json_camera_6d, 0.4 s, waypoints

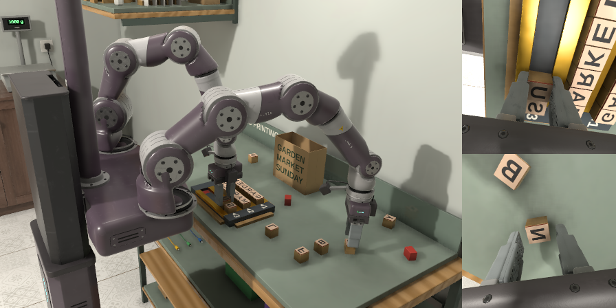R 328 224 1150, -3 91 40, 13 -40 91, 44. L -20 140 1321, -2 91 41, 85 -20 48, 29. Base. Camera 1526, 2 -92 -40
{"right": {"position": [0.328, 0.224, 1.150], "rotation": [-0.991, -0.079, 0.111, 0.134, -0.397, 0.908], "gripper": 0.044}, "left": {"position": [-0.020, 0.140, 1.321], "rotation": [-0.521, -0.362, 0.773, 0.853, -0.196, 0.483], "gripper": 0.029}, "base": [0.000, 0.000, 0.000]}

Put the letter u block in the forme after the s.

{"right": {"position": [0.329, 0.242, 1.157], "rotation": [-0.990, -0.081, 0.118, 0.140, -0.393, 0.909], "gripper": 0.044}, "left": {"position": [-0.018, 0.151, 1.322], "rotation": [-0.521, -0.361, 0.774, 0.853, -0.196, 0.483], "gripper": 0.019}, "base": [0.000, 0.000, 0.000]}
